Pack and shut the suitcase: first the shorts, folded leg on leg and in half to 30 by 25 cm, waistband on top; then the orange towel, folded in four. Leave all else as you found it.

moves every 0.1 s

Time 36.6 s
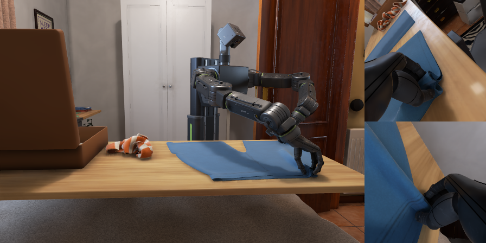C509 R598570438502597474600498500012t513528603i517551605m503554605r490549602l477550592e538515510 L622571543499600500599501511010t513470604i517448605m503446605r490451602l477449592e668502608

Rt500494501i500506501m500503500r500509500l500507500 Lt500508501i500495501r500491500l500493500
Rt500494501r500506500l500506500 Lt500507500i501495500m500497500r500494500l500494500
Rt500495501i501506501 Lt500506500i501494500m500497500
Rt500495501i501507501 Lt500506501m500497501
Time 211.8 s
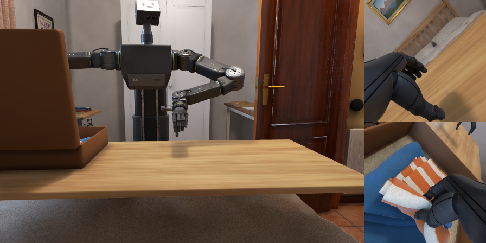C509 R345551498490600500599510504006t513529604i518549606m501547606r489543603l477540592e331478562 L494551499500591458501542591069t512502604i518420605m503420605r489420603l476419589e564498558

R487505500499500501500
R489504500
R493503501
hold
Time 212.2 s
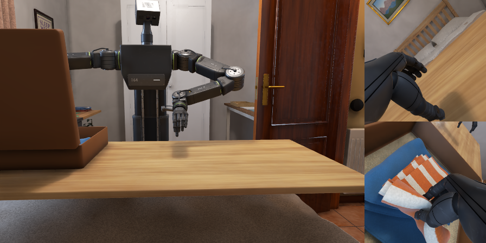C509 R341553498490599499599510504006t513529604i518549606m501547606r489543603l477540592e332479562 L494551499500591458501542591069t512502604i518420605m503420605r489420603l476419589e564498558

hold
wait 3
R500501501t504537480i498477489m503488494r501495497l500501500
Rt502523491i499487495m503494497r500500498l500503500
R500502501t500505499i499498498m502501499r500506499l499508500
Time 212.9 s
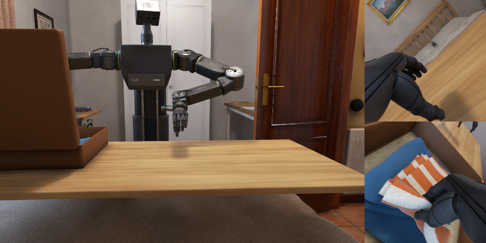C509 R341553498490599499599510504008t514528605i518549606m503548606r489545602l477542592e332479562 L494551499500591458501542591069t512502604i518420605m503420605r489420603l476419589e564498558

R500502500t499502500i500500499m501501499l499510501
R500502500t498498500i499503499m500504499r501508500l500510500
R499502501t498501499i500499499m500501499r501504500l500505499
R499503501t498497498i499504498m500506498r500507500l501505499
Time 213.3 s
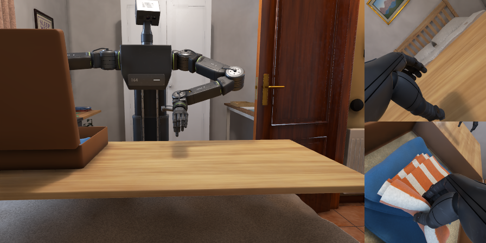C509 R341553498490599499599511504015t513525605i518553606m503553605r490553602l477552592e332479561 L494551499500591458501542591069t512502604i518420605m503420605r489420603l476419589e564498558

R498503501500500501500t498500499i500500499m500502499r500501500l500503500
R497503501500500502500t498495499i500506499m500507499r500505500l500508500
R495502501m500504500l500505500
R494502501500500502500t500492499i500508500m500506501r500507500l500507500
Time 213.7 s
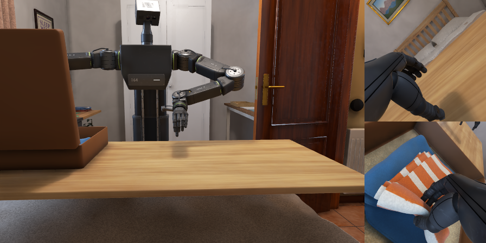C509 R339554498488599499599512504026t511520604i518559604m503559604r490558602l477559592e332479561 L494551499500591458501542591069t512502604i518420605m503420605r489420603l476419589e564498558

R493502501500500502500t501496500i500504501m500502501r500504500
R493502501500500502500t501495501i500505501m500505501r500506500l500506500
R492502501500500502500t501497501
R492502501500500502500t500495500i500504500m500505500r500506500l500506500
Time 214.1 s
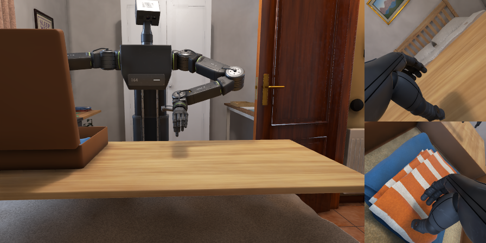C509 R336555498486599500599514504037t512514605i518564605m503564606r490564602l477566592e332480561 L494551499500591458501542591069t512502604i518420605m503420605r489420603l476419589e564498558

R493501501500500502500t500499500i500501500m500502500r500502500l500502500
R493501500500500502500t500495500i500504500m500504500r500505500l500505500
R493500500499500503500t500498500i500502500m500502500r500502500l500502500
R493500500t500495500i500505500m500505500r500505500l500505500
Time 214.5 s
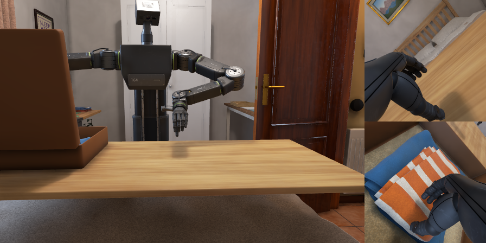C509 R334555498484599500599516504044t512511605i518568605m503568606r490569602l477571592e332480560 L494551499500591458501542591069t512502604i518420605m503420605r489420603l476419589e564498558

R493500501499500502500t500498500i500502500m500502500r500501500l500501500
R492500501500500502500t500495500i500505500m500505500r500505500l500502500
R492500501500500503500t500498500i500502500m500502500r500502500
R492499501t501495500i500505500m500505500r500505500l500503499
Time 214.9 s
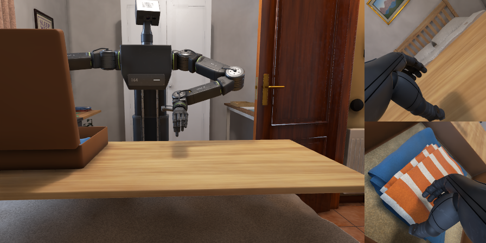C509 R331555498481598499598519504053t512507605i518572606m503572605r490573602l477574592e332480560 L494551499500591458501542591069t512502604i518420605m503420605r489420603l476419589e564498558

R492499501500500502500l500504499
Rl500503499
R497500501500500501500
Rt500499500l500501500
hold
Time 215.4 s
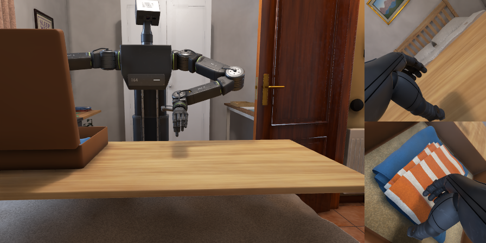C509 R329555498479598499598521504059t513503605i518575606m503575605r490576602l477578591e332480560 L494551499500591458501542591069t512502604i518420605m503420605r489420603l476419589e564498558

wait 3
R502500500
hold
hold
R501500501
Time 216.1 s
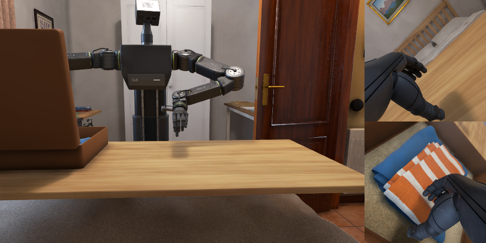C509 R329555498479598499598521504060t513503605i518575606m503575605r490576602l477578591e332480560 L494551499500591458501542591069t512502604i518420605m503420605r489420603l476419589e564498558

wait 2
R505498499500500499500t500499500i500501500m500501500r500501500
R510495496t500498500i500502500m500502500r500502500l500501499
R515492492500500498500r500502500
R518490490500501497500t500497500i500503500m500503500r500503500l500503499
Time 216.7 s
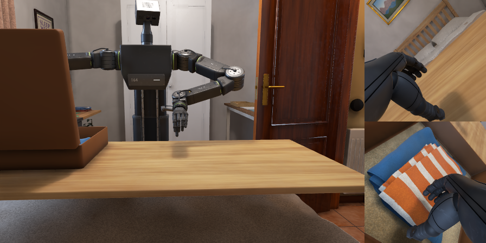C509 R331553497480598499598520504062t513502605i518577606m503577605r490577602l477577591e333479560 L494551499500591458501542591069t512502604i518420605m503420605r489420603l476419589e564498558

R521491488500501496500t500498500
R523492487500501496500t500498500i500503500m500503500r500503500l499504498
R526494485500501496500
R527497484500501496500t500498500i500502500m500502500r500502500l500502499e510496485
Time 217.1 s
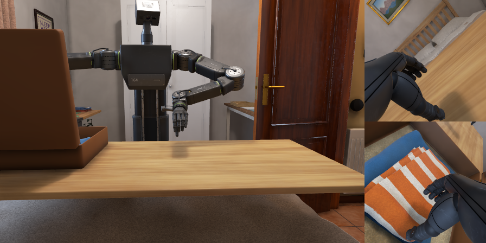C509 R339550492485599500599515503068t513499605i518580606m503580606r490580602l477579590e334479557 L494551499500591458501542591069t512502604i518420605m503420605r489420603l476419589e564498558

R529499482500501496500
R530500481500501496500t500498500i500502500m500502500r500502500l499504498
R531500479500502496500
R531501479500502496500t500498500i500502500m500503500r500502500l499504498
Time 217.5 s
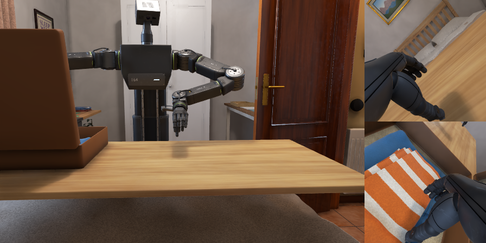C509 R349550485490599500599510501073t513497604i518582606m503582606r490582602l477580590e339480550 L494551499500591458501542591069t512502604i518420605m503420605r489420603l476419589e564498558

R531501479499502496500
R530502480499501496500t500498500i500502500r500502500l500505498
R529502481499501496500
R527502482500501496500t500499500m500501500r500502500
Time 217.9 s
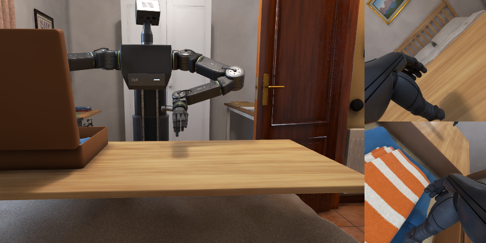C509 R359550478494600500600506499077t513494604i518585605m503584606r489584602l477583588e344482544 L494551499500591458501542591069t512502604i518420605m503420605r489420603l476419589e564498558

R525505484500501496500t500499500
R523508486500500496500
R521512487
R519515489499500497500i500501500m500501500
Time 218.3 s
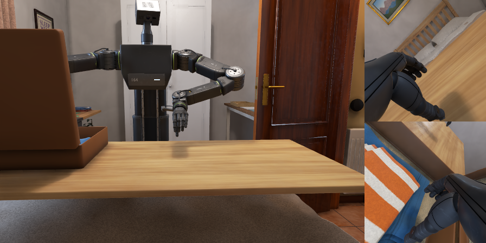C509 R366552473499600501600501499079t512493604i518585606m503585606r489586602l477584588e351486539 L494551499500591458501542591069t512502604i518420605m503420605r489420603l476419589e564498558

R515516491499500498500
R512514493499500498500
R508509496
R504505499500500499500
